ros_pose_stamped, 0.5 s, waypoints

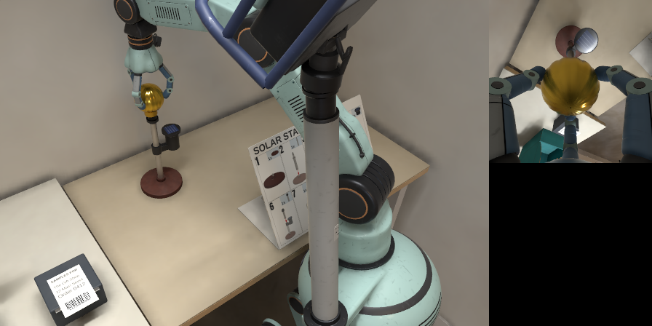R 562 86 329, 0 0 -100, -100 5 0, 70, tips 0 -44 146, 38 21 146, -37 21 146. Base. Camera -309 697 1020, 49 -56 -67, -75 -66 2
pose: {position: {x: 0.5624, y: 0.0863, z: 0.3292}, orientation: {x: -0.689, y: 0.724, z: -0.001, w: 0.002}}
gripper: {position: 0.0705}
thumb: {thumb_x: 0.0000, thumb_y: -0.0442, thumb_z: 0.1464}
index: {index_x: 0.0377, index_y: 0.0215, index_z: 0.1464}
middle: {middle_x: -0.0366, middle_y: 0.0208, middle_z: 0.1463}
base: {forward: 0.0000, left: 0.0000, turn_left: 0.000}

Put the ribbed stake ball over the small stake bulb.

pose: {position: {x: 0.5622, y: 0.0863, z: 0.3266}, orientation: {x: -0.689, y: 0.724, z: -0.001, w: 0.002}}
gripper: {position: 0.0557}
thumb: {thumb_x: 0.0000, thumb_y: -0.0318, thumb_z: 0.1440}
index: {index_x: 0.0211, index_y: 0.0119, index_z: 0.1426}
middle: {middle_x: -0.0207, middle_y: 0.0117, middle_z: 0.1424}
